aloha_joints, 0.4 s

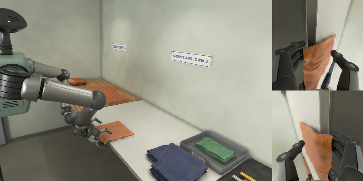R joints 74 7 -134 94 -31 -76 -17, 558 -32 12, 85 0 -53, -53 -2 -85, 72, tips 0 -47 145, 23 43 147, 0 43 146, -23 43 147. L joints 74 25 -147 102 36 -71 -73, 557 151 11, 85 1 -53, 53 0 85, 71, tips 0 47 145, 23 -41 146, 0 -41 147, -23 -41 146. Torso joints 805. Base. Camera 98 -1042 722, 54 79 -30, 83 -55 5
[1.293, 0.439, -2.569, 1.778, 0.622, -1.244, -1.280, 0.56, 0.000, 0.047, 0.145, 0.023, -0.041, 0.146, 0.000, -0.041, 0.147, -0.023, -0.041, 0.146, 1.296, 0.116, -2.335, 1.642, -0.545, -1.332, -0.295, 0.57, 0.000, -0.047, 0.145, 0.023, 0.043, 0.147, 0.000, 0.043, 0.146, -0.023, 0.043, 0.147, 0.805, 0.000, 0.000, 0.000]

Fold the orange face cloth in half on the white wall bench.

[1.302, 0.457, -2.567, 1.819, 0.695, -1.259, -1.364, 0.46, 0.000, 0.040, 0.145, 0.023, -0.035, 0.146, 0.000, -0.035, 0.147, -0.023, -0.035, 0.146, 1.300, 0.145, -2.295, 1.683, -0.577, -1.355, -0.305, 0.45, 0.000, -0.038, 0.145, 0.023, 0.036, 0.147, 0.000, 0.035, 0.146, -0.023, 0.035, 0.147, 0.804, 0.000, 0.000, 0.000]
